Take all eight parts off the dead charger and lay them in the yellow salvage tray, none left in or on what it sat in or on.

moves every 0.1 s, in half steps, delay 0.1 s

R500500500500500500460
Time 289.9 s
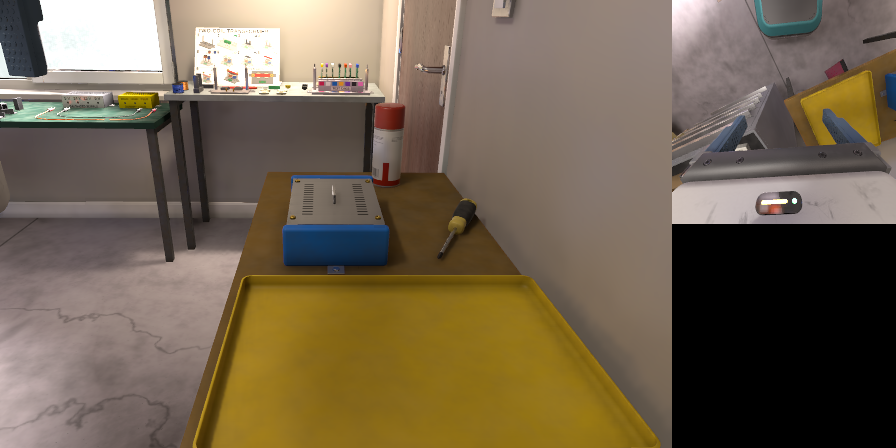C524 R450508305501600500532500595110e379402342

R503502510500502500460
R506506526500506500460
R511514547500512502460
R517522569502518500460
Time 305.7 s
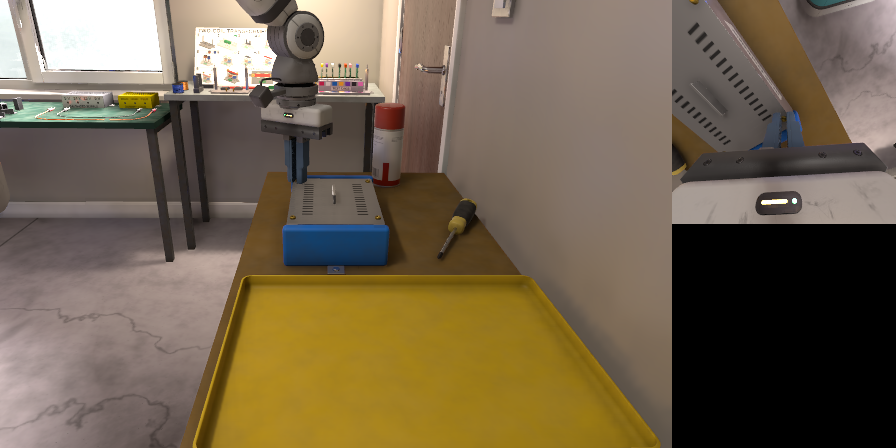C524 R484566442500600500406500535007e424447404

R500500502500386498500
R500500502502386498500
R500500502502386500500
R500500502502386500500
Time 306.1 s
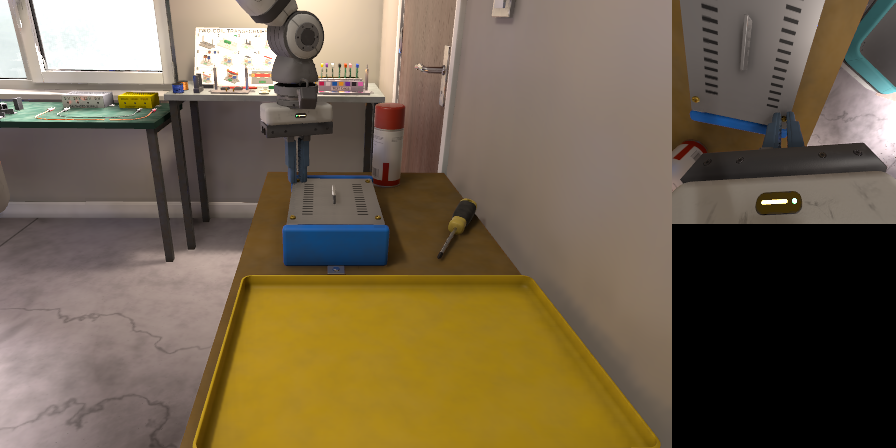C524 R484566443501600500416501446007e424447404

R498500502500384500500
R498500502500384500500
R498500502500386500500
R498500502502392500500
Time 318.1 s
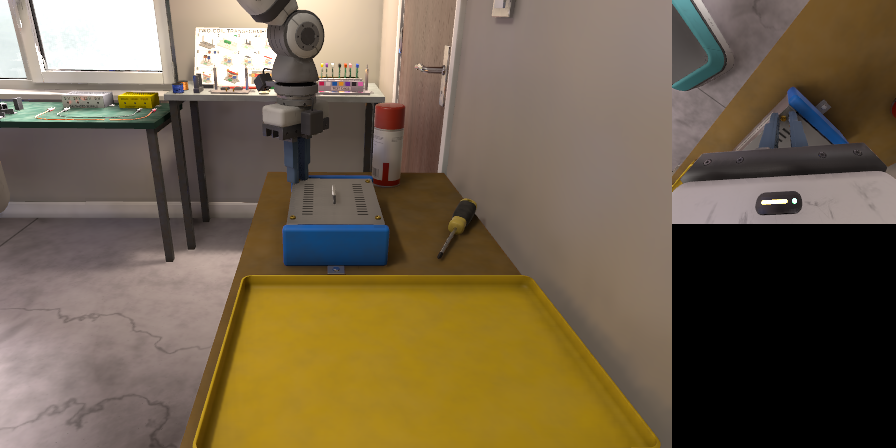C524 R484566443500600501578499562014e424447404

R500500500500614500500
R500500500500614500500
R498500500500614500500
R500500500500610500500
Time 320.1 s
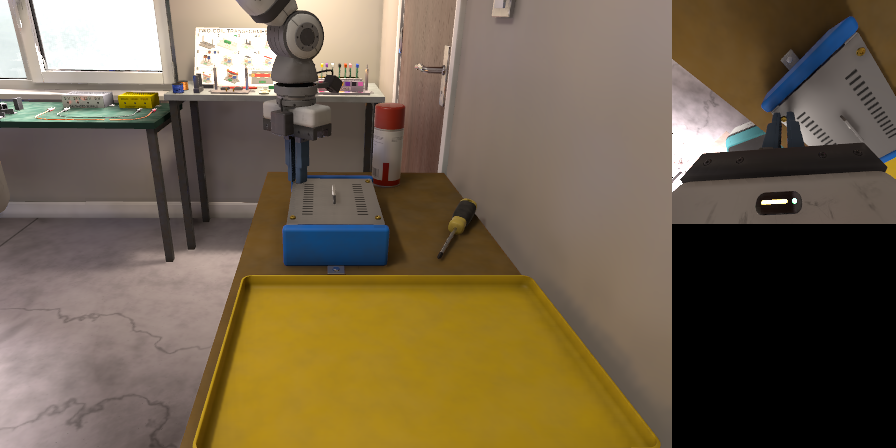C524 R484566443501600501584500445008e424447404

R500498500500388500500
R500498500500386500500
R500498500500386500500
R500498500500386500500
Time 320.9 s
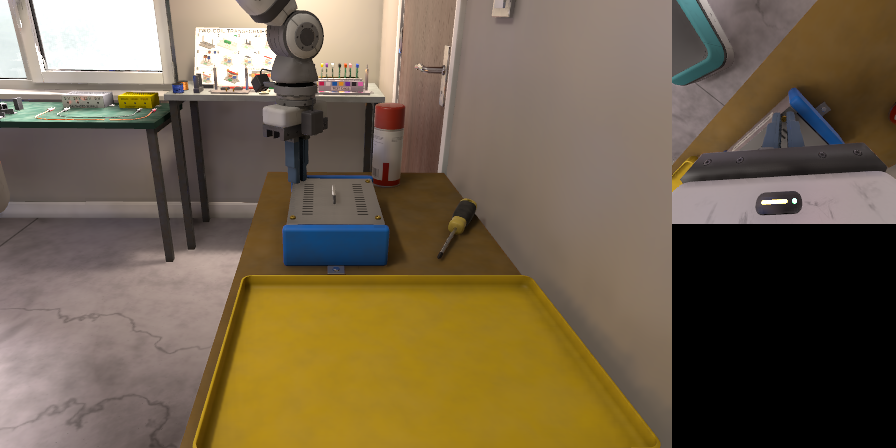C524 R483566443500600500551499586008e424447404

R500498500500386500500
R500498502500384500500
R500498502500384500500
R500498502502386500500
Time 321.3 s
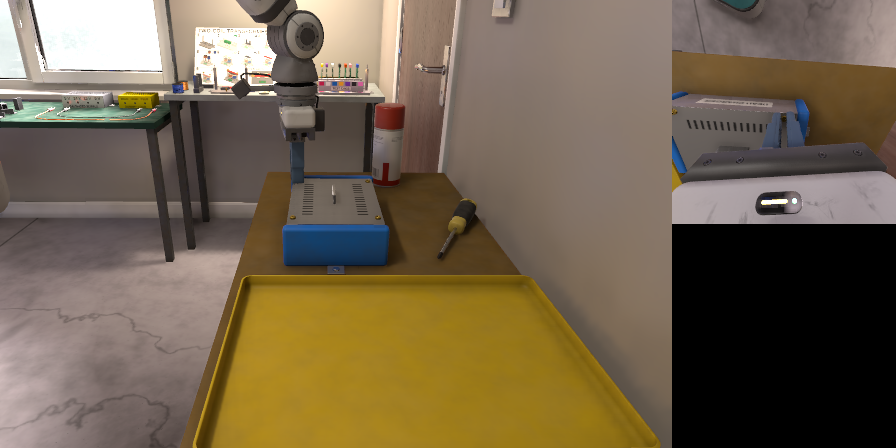C524 R483566443500600500461500592008e424447404

R500498502502386500500
R500498502502386500500
R500498502502386500500
R500498502500386498500
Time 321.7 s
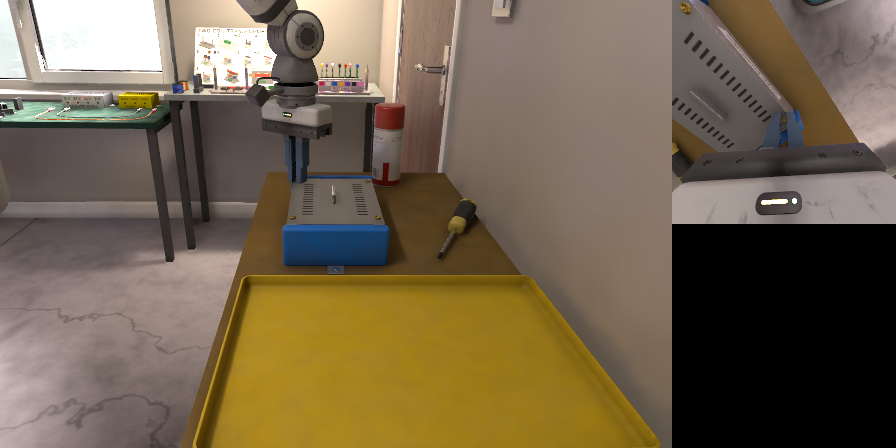C524 R484566443500600500410500543007e424447404

R500496502500386498500
R500496502502386498500
R500496502502386500500
R500496502500386500500
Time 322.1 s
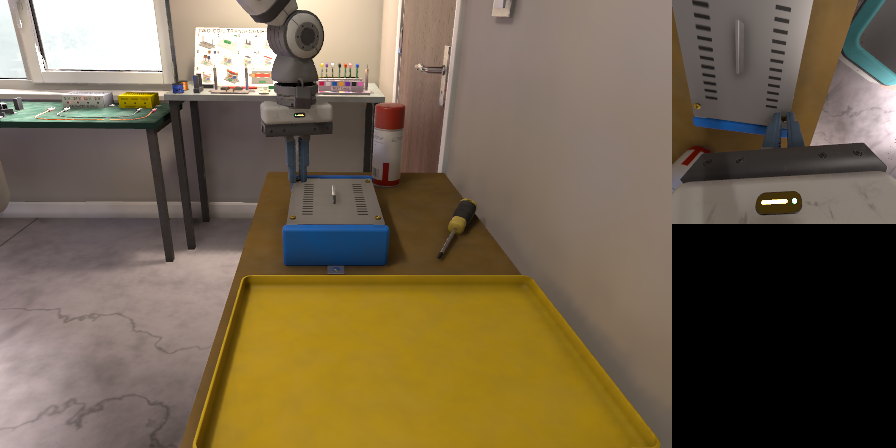C524 R484566443500600500412501453007e424447404

R500496502502386500500
R500494502502386500500
R498494502502386498500
R498494502502388498500
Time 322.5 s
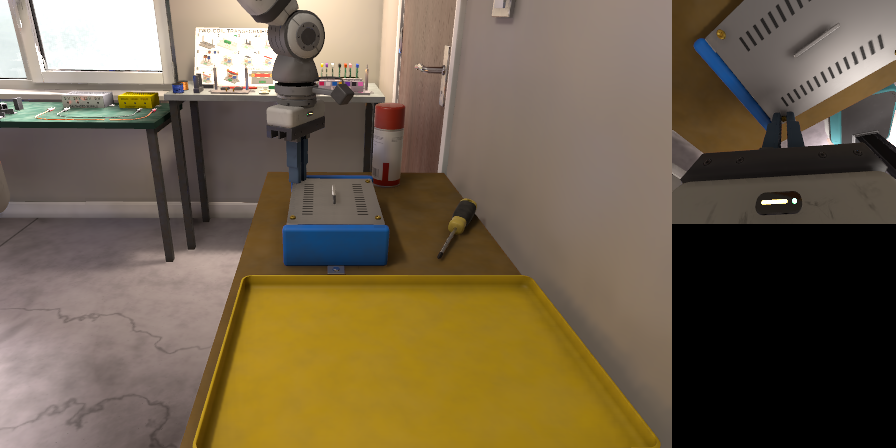C524 R484566443500600500465500406007e424447404

R498494502502404500500
R498494502502426500500
R498494500500460500500
hold
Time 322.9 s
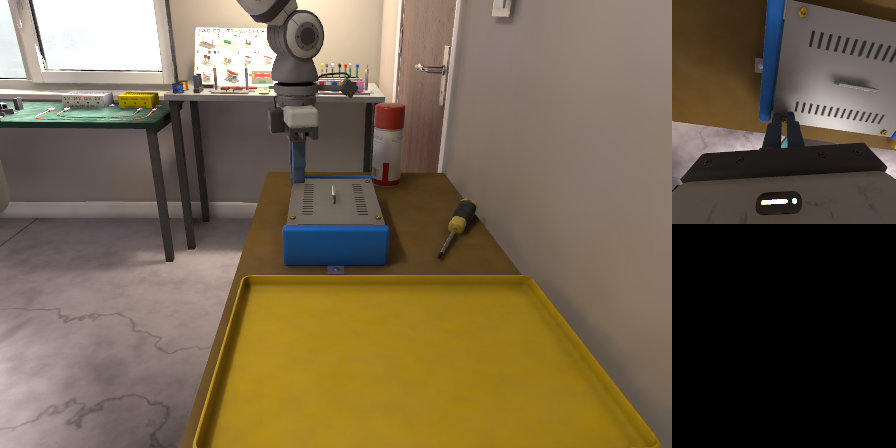C524 R484566443501600500537500407007e424447404

hold
R498498500500500500500
hold
hold
hold
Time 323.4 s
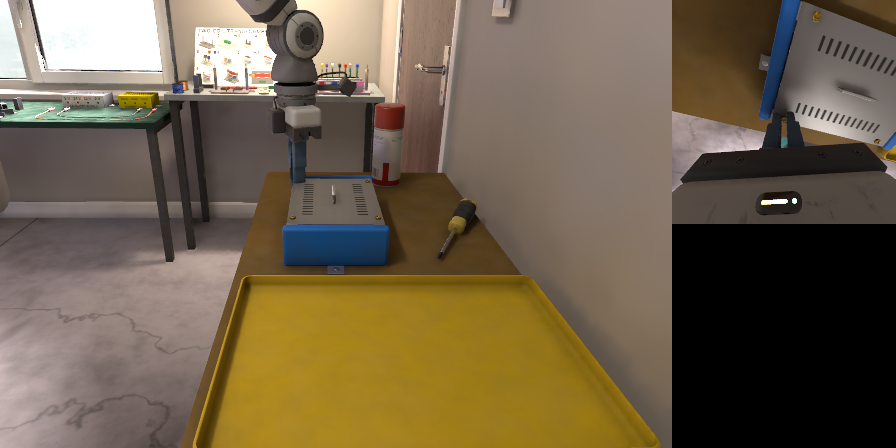C524 R484566443501600500539500408007e424447404

R500500500500500500500
hold
hold
hold
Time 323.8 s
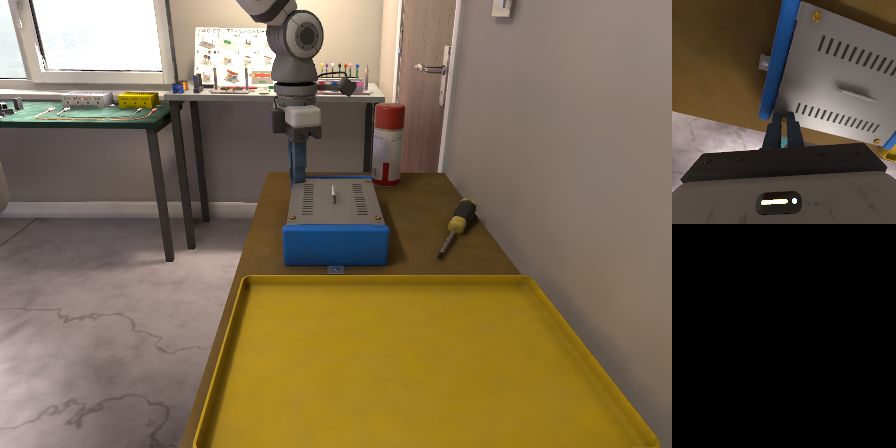C524 R484566443501600500539500408007e424447404

R500500500500500500510
R500500500500500500506
hold
hold
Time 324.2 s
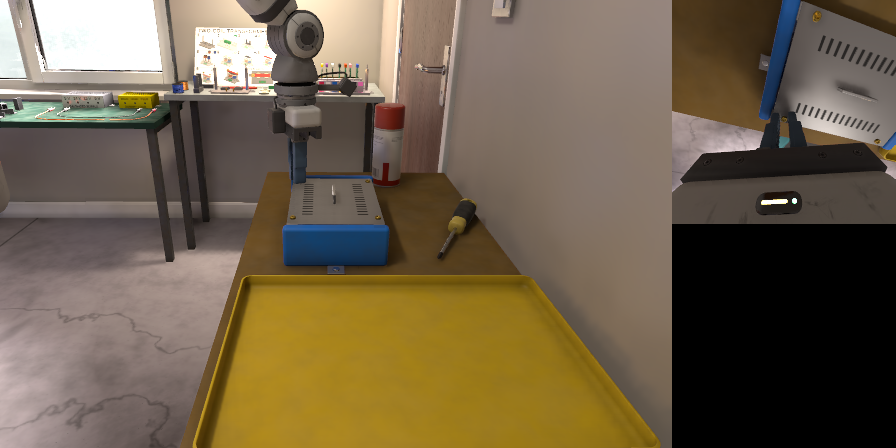C524 R484566443501600500539500408013e424447404

hold
R498496500500516500500
R498494500500540500500
R500496500500570500500
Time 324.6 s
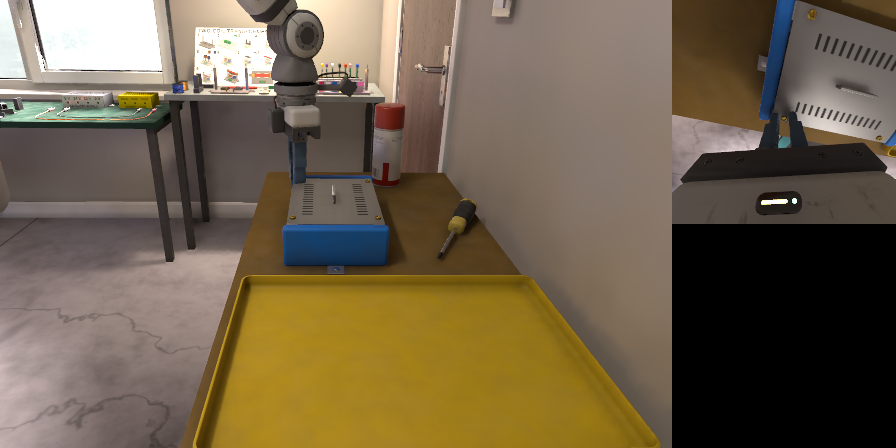C524 R483566443501600500527500404013e424446404

R500498500500596500500
R500500500500610500500
R500500500500612500500
R500502500500614500500
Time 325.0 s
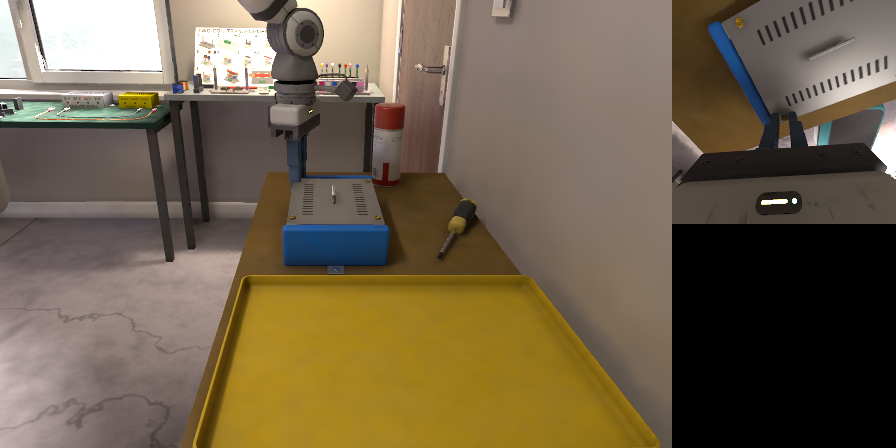C524 R484565443501600500454500411013e424446404

R500500500500614500500
R500500500500614500500
R500500500500614500500
R500500500500614500500
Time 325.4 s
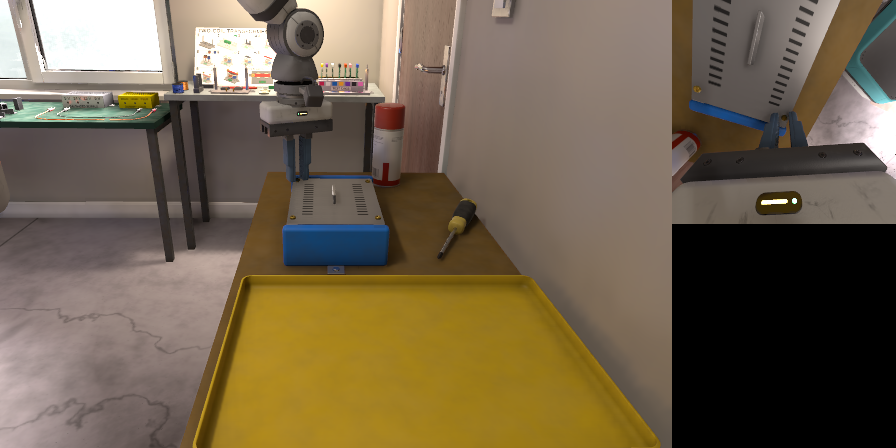C524 R484566443501600500404501474013e424446404

R498500500500614500500
R498500500500614500500
R500500500500614500500
R500500500500614500500
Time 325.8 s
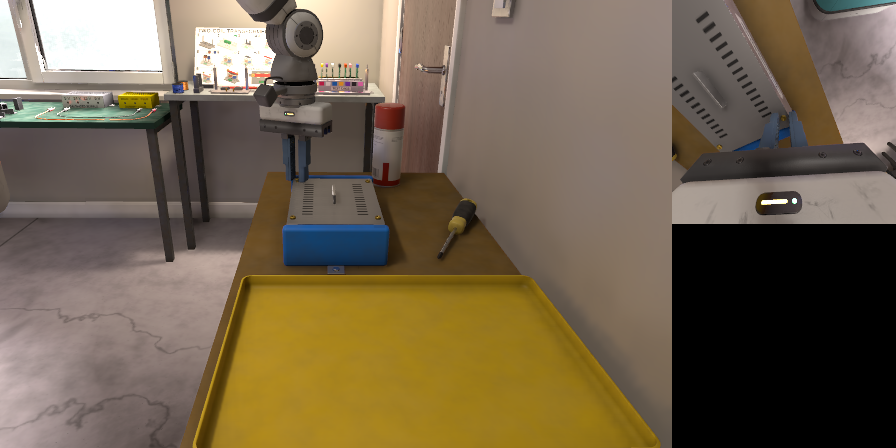C524 R484566443501600500415501553013e424446404

R500500500500614500500
R500502500500598502500
R500502500500574502500
R500500500500544500500
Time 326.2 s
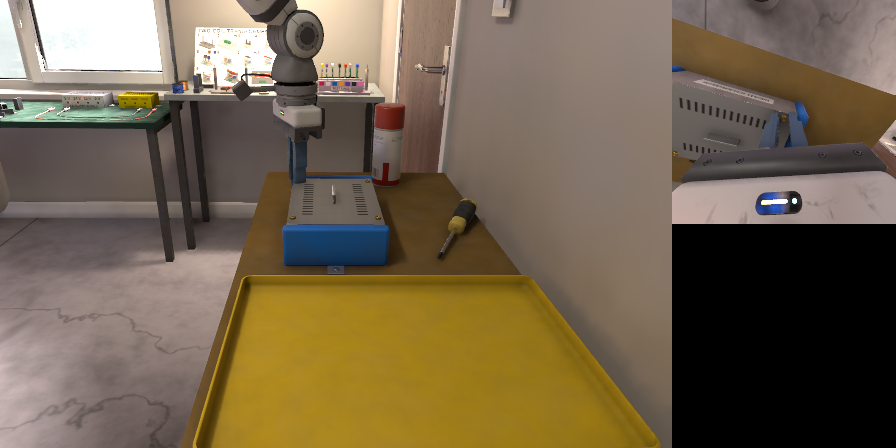C524 R484566443500600500470500595013e424447404

R500498500500518498500
hold
R500500500500500500487
hold
hold
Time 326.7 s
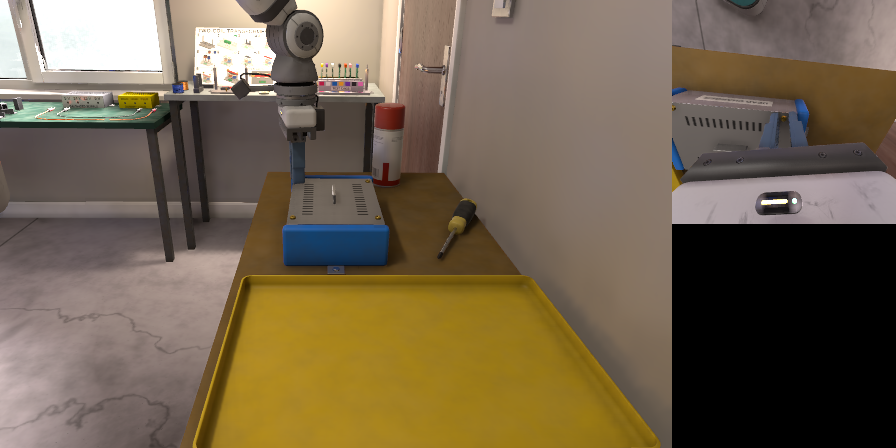C524 R484566443501600500478500597013e424447404

hold
hold
hold
hold
R500500500502484500500
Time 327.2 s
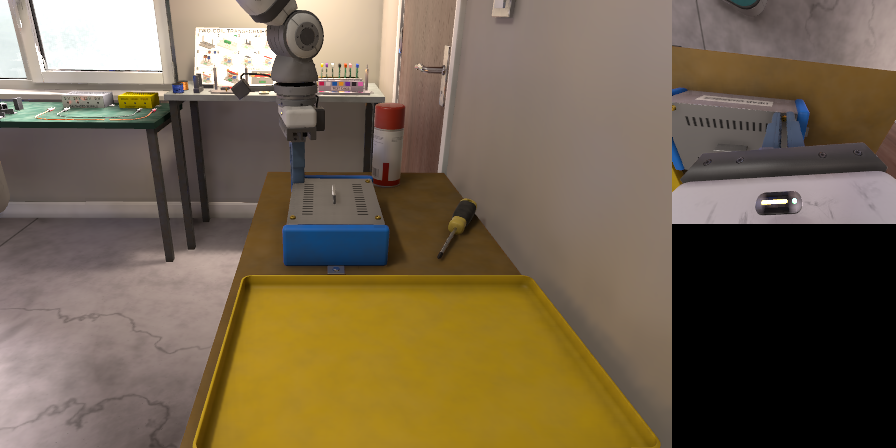C524 R484566443501600500478500597007e424447404

R500500500502460500500
R500500500500432500500
R500498500500406500500
R500498500500390500500
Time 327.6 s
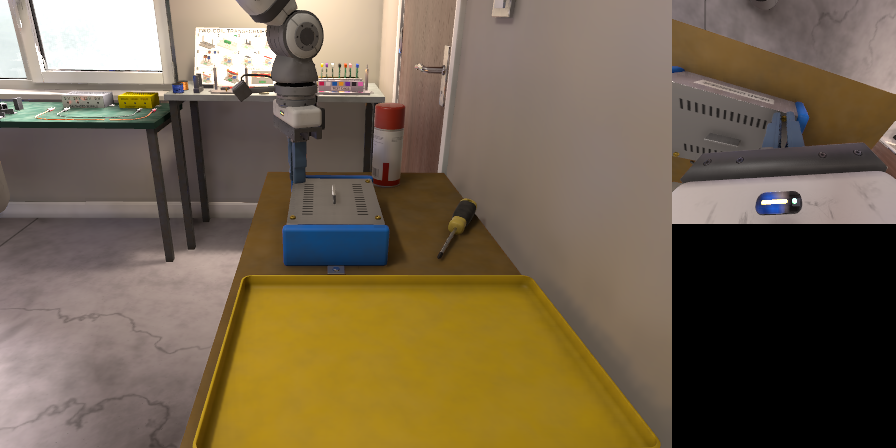C524 R484566443501600500445500583007e424447404

R500498500500386500500
R500498500500386500500
R500498500500386500500
R500498500500386500500
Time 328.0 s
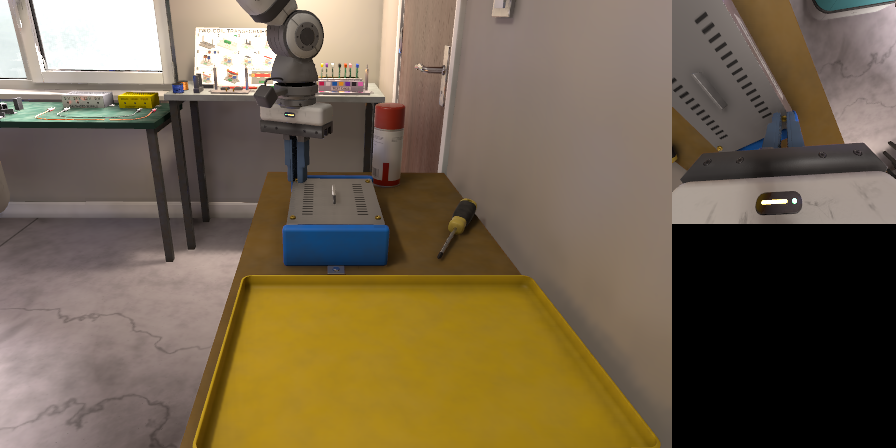C524 R484566443501600500403500526007e424447404

R500496500500386500500
R500496500500386500500
R500496500500386500500
R500496500500386500500
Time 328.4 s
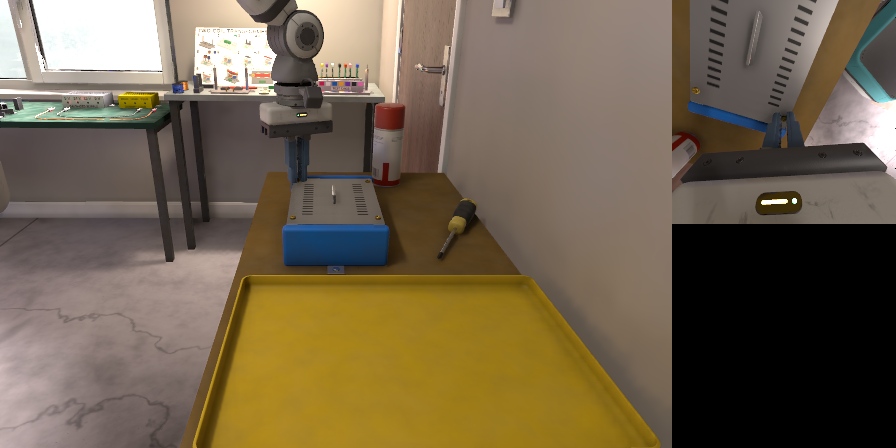C524 R484566443500600500416501446007e424447404

R500494500500386500500
R500494500500384500500
R500498500500386500500
R500500500500402500500
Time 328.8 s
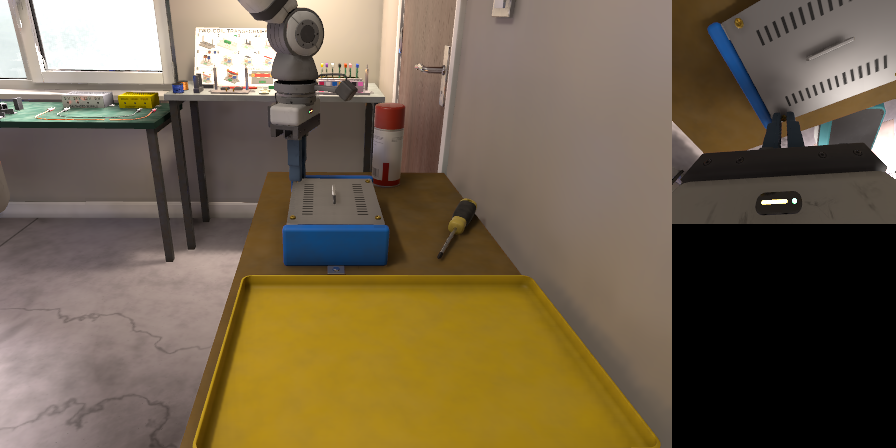C524 R484565443500600500493500400007e424446404

R500500500502426500500
R498498500502456500500
R498500500500482500500
hold
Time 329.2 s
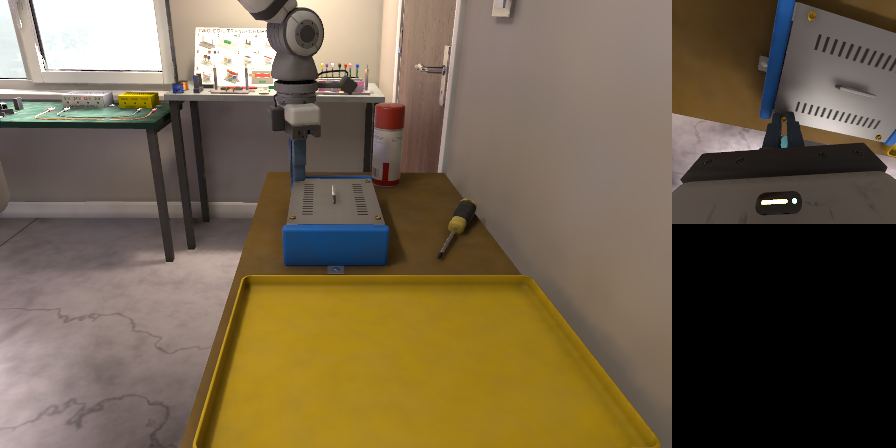C524 R484565443501600501539501408007e424446404

hold
R500488500
R500474498500502500500
R501460488500514500500
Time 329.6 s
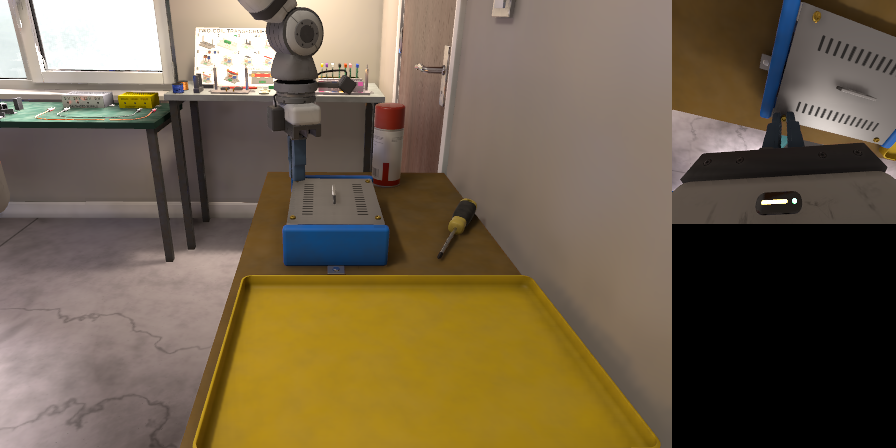C524 R483565443501600500539500408007e424446404

R502454474500528500500
R508460445500548500500
R510474419498566502500
R513488399500584502500
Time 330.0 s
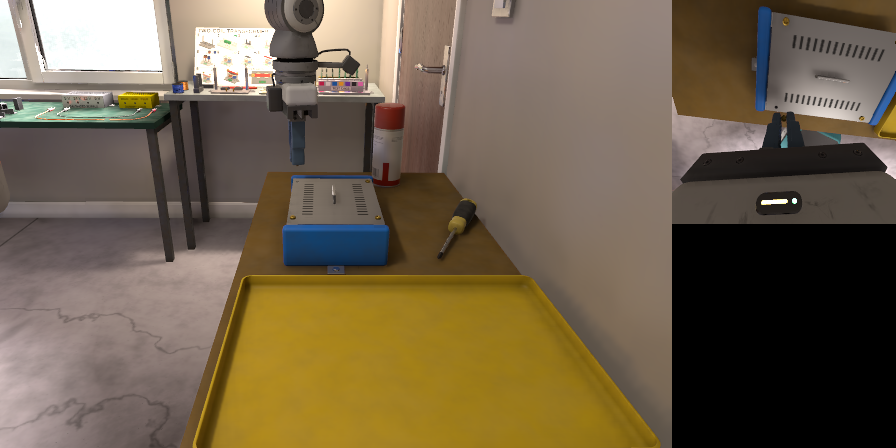C524 R485556435501600501514500401007e422438396

R515496393500596500500
R515500395498604500500
R513500399498608500500
R511500405498608500500
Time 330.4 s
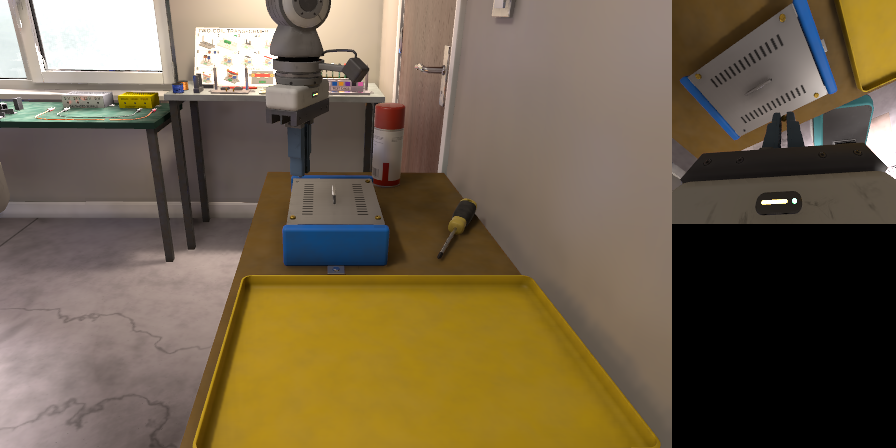C524 R487555413500600501446501416007e424433385

R512498407498608500500
R512500409498608500500
R512500409500610500500
R512500409500610500500
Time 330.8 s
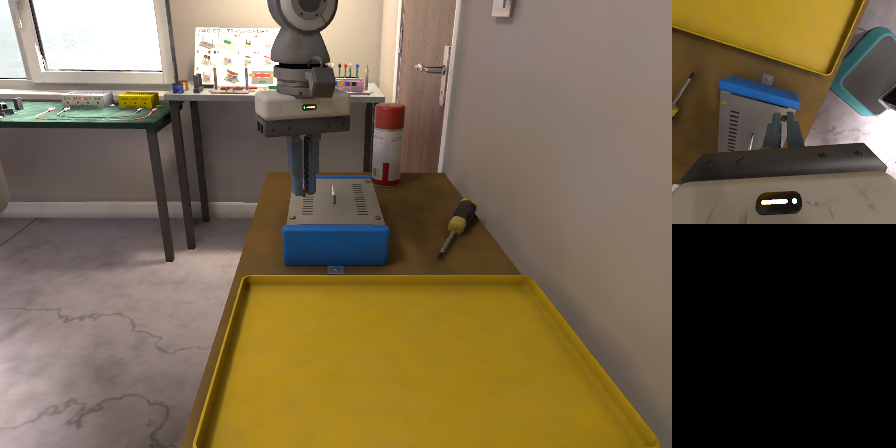C524 R490555393500600500402500480007e425431374

R512500409500608500500
R514500407498608502500
R513500403498608502500
R513504399498608500500
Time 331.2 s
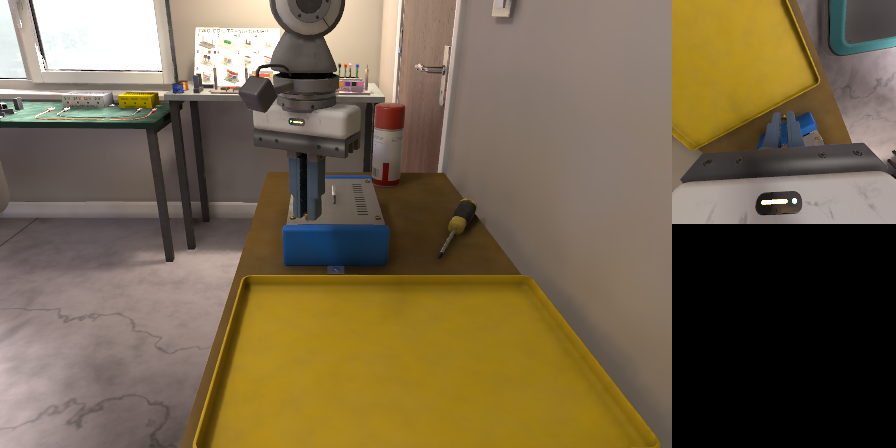C524 R493555373500600500417500556007e427431364

R513510397500606500500
R512526407500594500500
R510546421498582500500
R508564447498568500500
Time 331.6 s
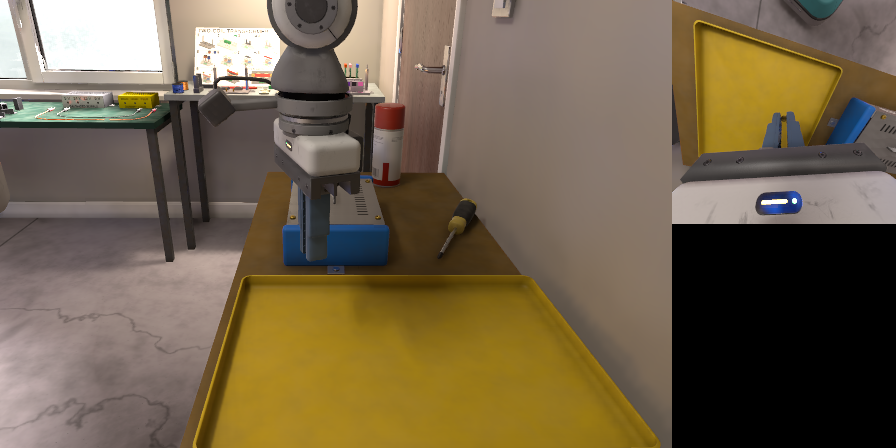C524 R495559353500600501475499597007e430435353

R506572468500552500500
R501562486500530500500
R502542496
R500520500
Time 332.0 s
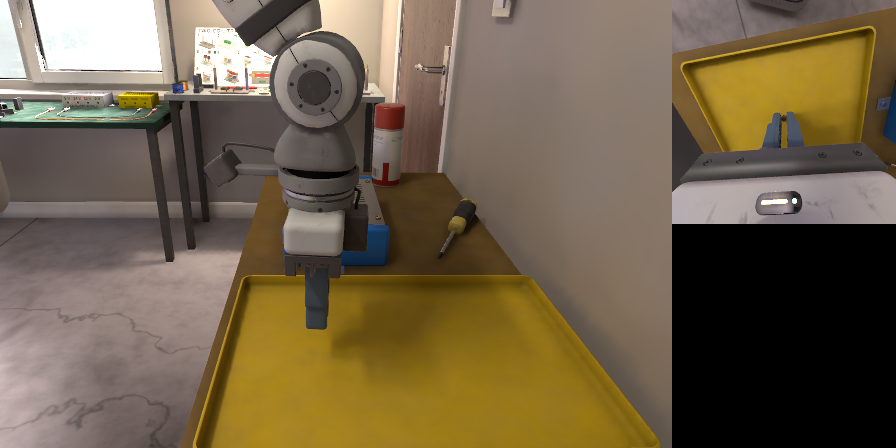C524 R496572346500600501507499600007e436443351

hold
hold
hold
hold
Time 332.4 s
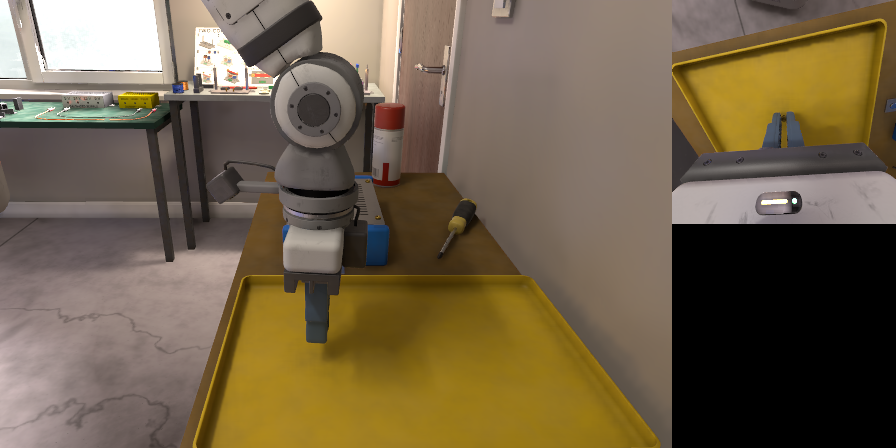C524 R496574346500600500506500600007e437444351

hold
R498504500
R496508500
R496510500
R498510500
R500510500
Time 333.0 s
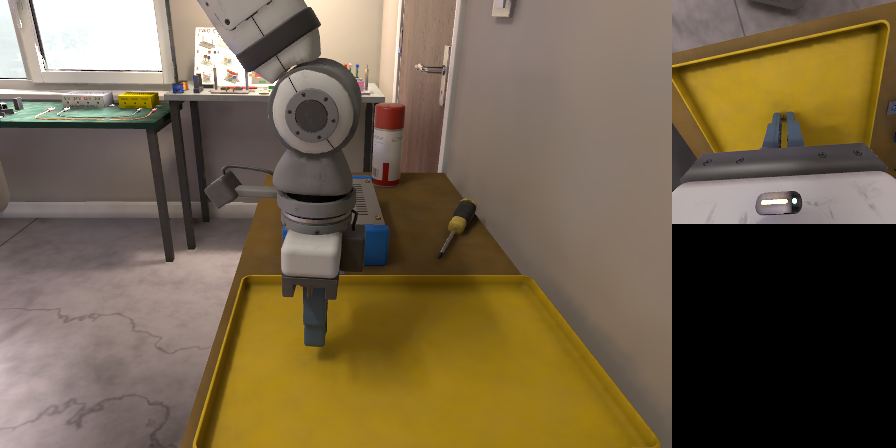C524 R495576347500600500506500600007e437445351

R500512500
R500512500
R500512500
R500510500
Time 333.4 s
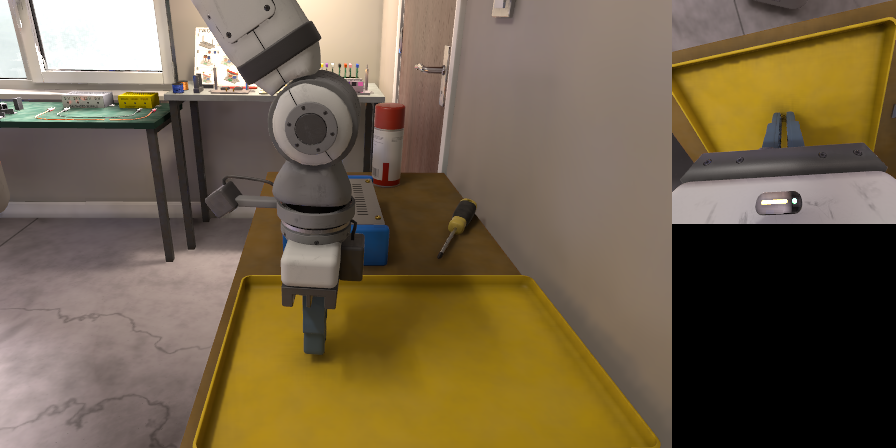C524 R495578347500600500506500600007e438446350

R498510500
R498508500
R500500500
hold
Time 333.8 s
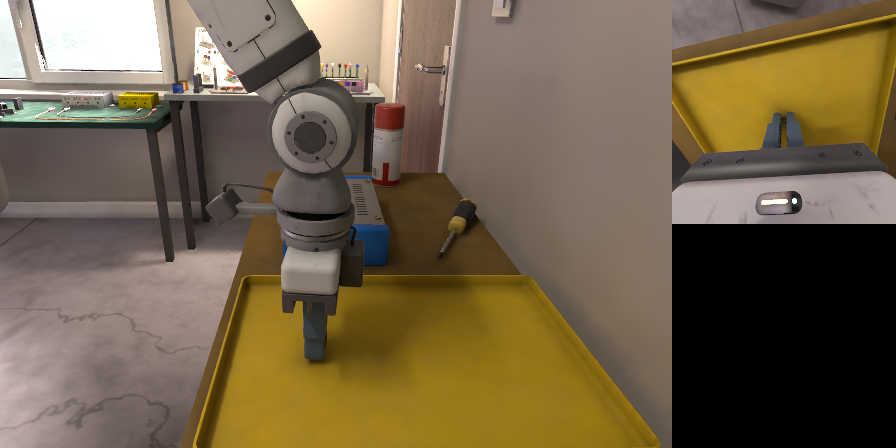C524 R495579347500600500506500600007e439447350

hold
R498500500
hold
hold
R498500500500500500510
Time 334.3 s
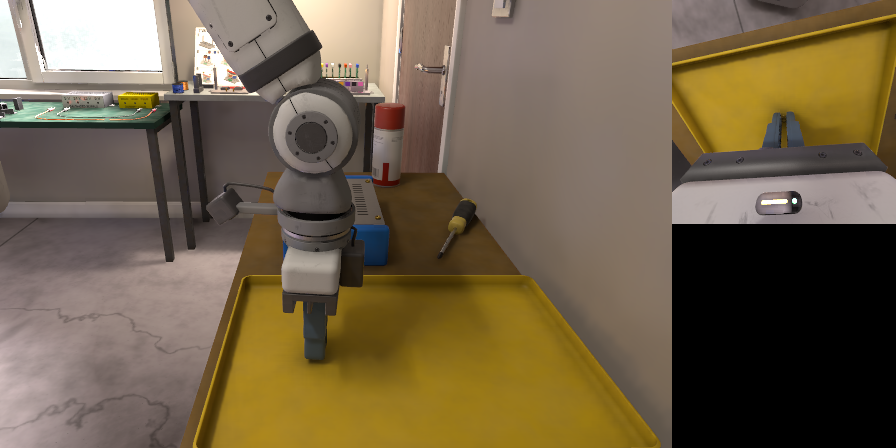C524 R495579347500600500506500600007e439447350

hold
hold
hold
R500494500
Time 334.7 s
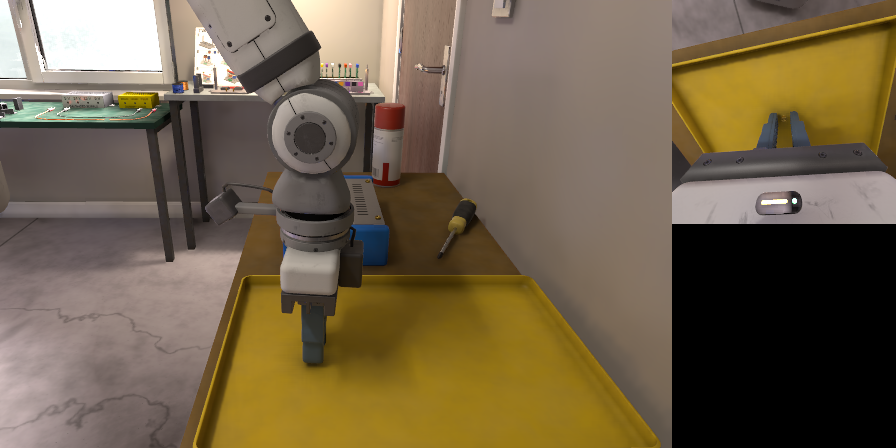C524 R495579347500600500506500600017e439447350

R500478500
R500458502498504500496
R500434506498514500500
R503420514500526500500
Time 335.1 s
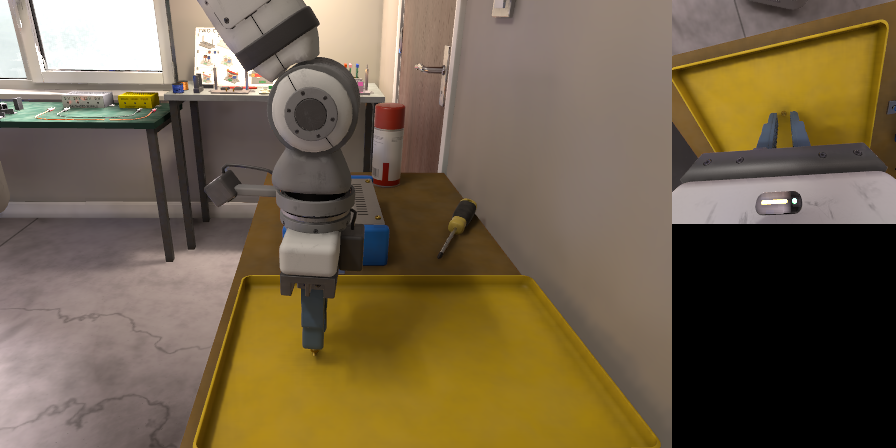C524 R495571347500600500511500599013e435441351

R506422532500536500500
R510436553500544500500
R516460579500554500500
R519480597500564500500
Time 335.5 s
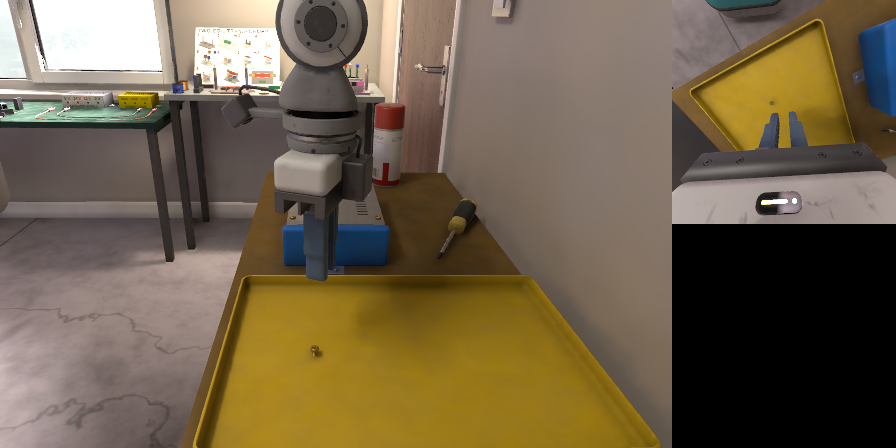C524 R497558358500600500541500591013e430434357

R522494607500574500500
R520500609500580500500
R520502609500584500500
R522500609500586500500
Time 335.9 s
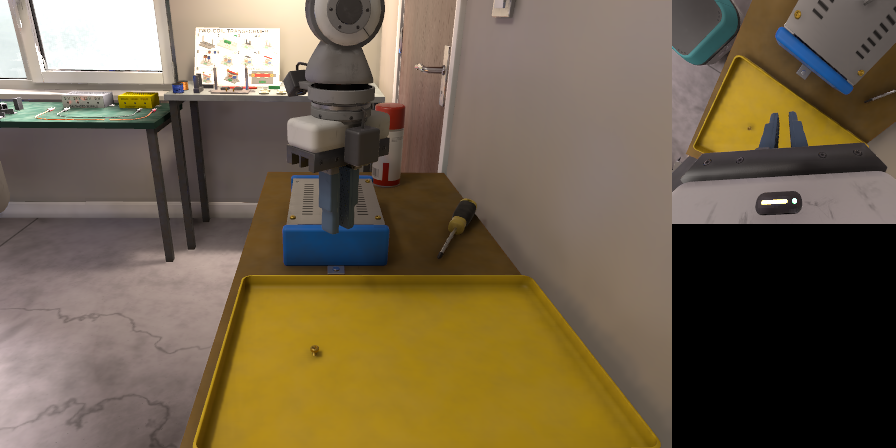C524 R501557377500600499579500561013e431437366

R522500609500588500500
R522500609500588498500
R522500609500586498500
R522500609500584498500
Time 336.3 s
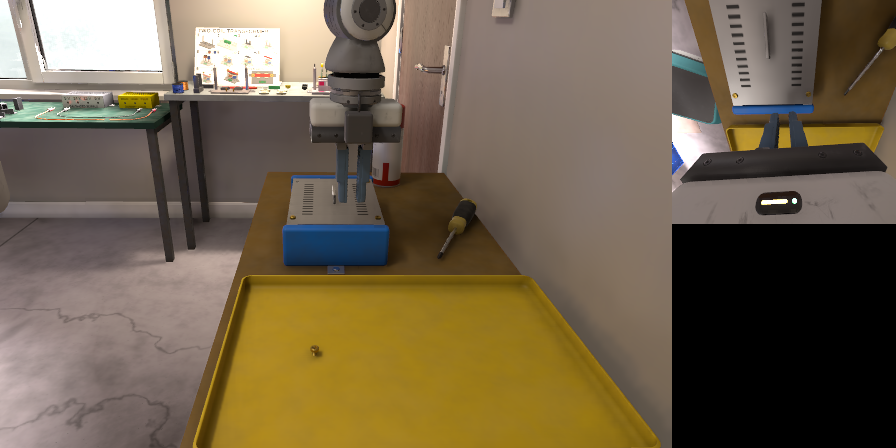C524 R506557401500600499600500502013e433443379

R522500609500582500500
R522502609502576500500
R522504609502570498500
R519506605500562498500
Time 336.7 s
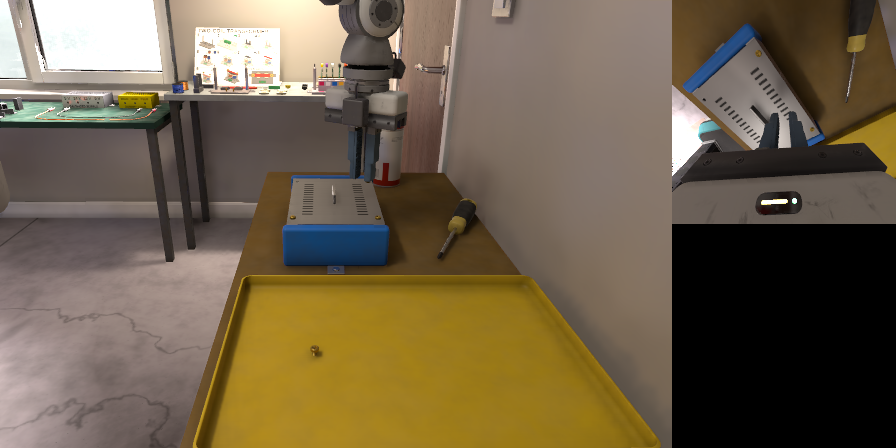C524 R511557424500600500585500448013e435453390

R519516595500550500500
R515526577500536500500
R509532547500520500500
R504526522502508498500
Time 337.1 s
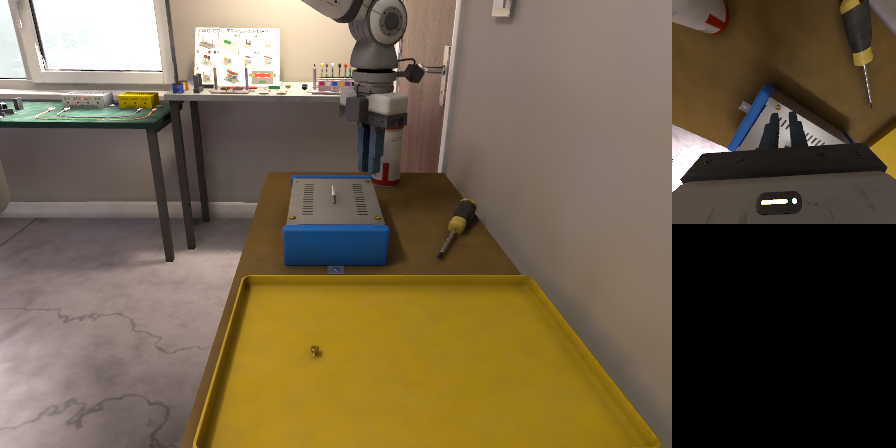C524 R514561442500600499564500423013e437468401

R502516506
hold
R500500500500500500500
hold
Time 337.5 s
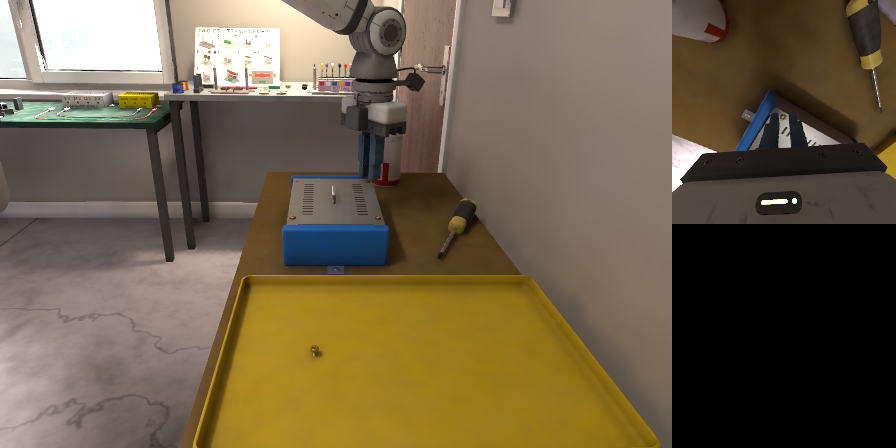C524 R515564444500600500562500422013e438473403

hold
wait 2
R498502500
R498506500
R498508500
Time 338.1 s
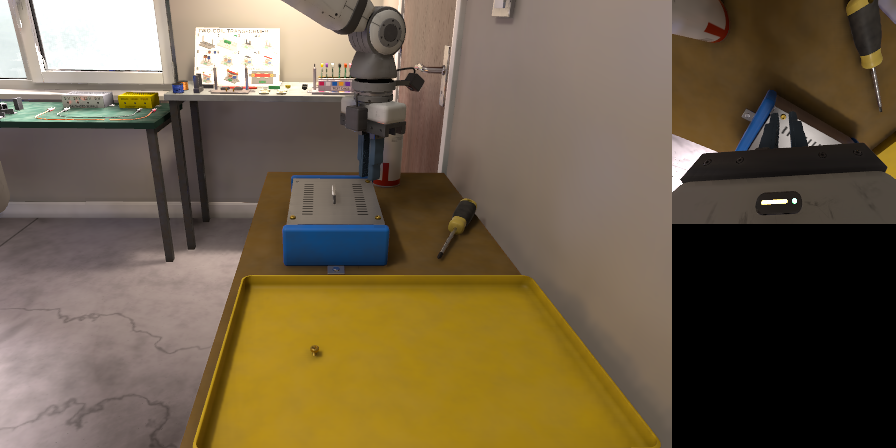C524 R514565444500600500562500422013e438473403

R498508500
R498508500
R498508500
R500508498
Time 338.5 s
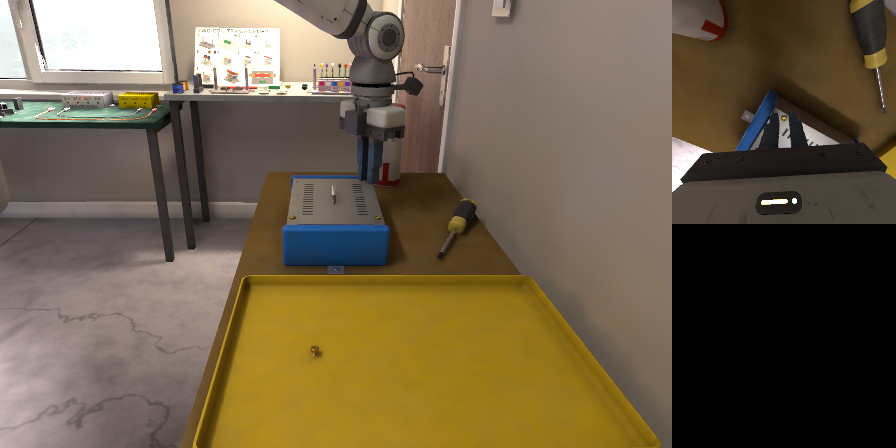C524 R514566444500600500562500422013e438473403

R500500500
hold
hold
hold
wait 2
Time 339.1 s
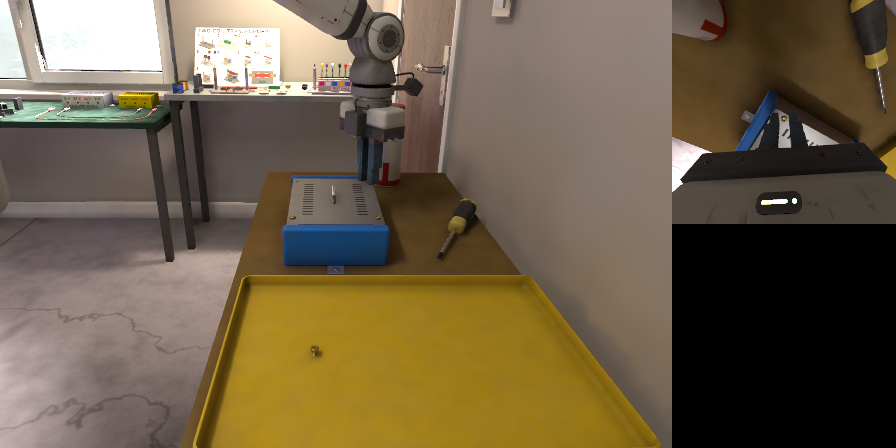C524 R514566444500600500562500422013e438474403

R498500498
R498500498500500500487
hold
hold
hold
